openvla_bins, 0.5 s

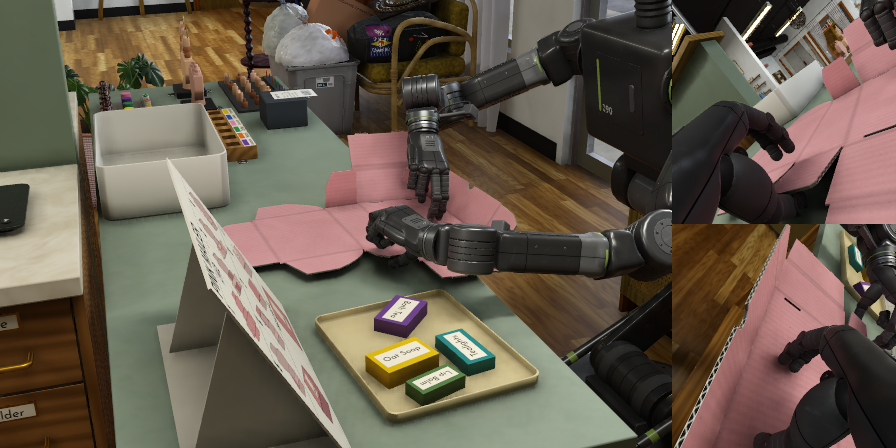R 180 -37 1646, -12 92 36, 19 38 -91, 71, tips 15 4 124, 24 89 125, 7 90 126, -10 40 67, -21 39 59. L 84 42 1440, -40 49 78, 48 83 -28, 38, tips 15 -20 124, 24 -73 125, 6 -73 125, -10 -40 66, -21 -39 60. Base. Camera 636, -3 -92 -39

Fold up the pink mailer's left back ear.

98 152 113 128 134 129 189 128 128 128 128 128 128 128 128 128 128 128 128 128 128 128 129 124 128 128 128 128 100 128 128 128 128 128 128 128 128 128 128 128 128 128 128 128 128 128 128
